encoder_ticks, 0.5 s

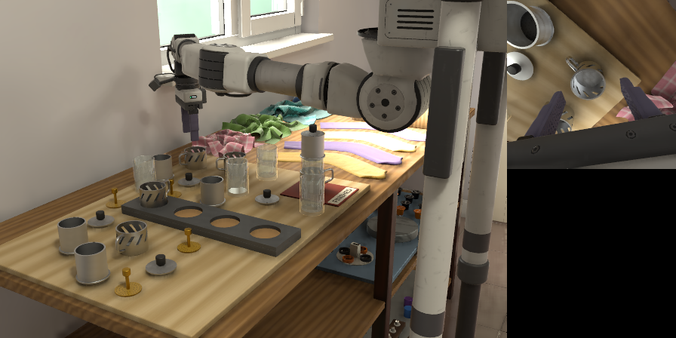R joints -3 93 94 49 84 89 83, 877 -250 110, 0 0 -100, 78 -62 0, 77. Torso joints 640. Base. Camera -80 953 540, 50 -80 -33, -85 -53 -2
2012,3109,3122,2607,3008,3057,2989,77,640,0,0,2048

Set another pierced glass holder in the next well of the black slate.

1994,3080,3137,2653,3025,3022,2961,77,640,0,0,2048
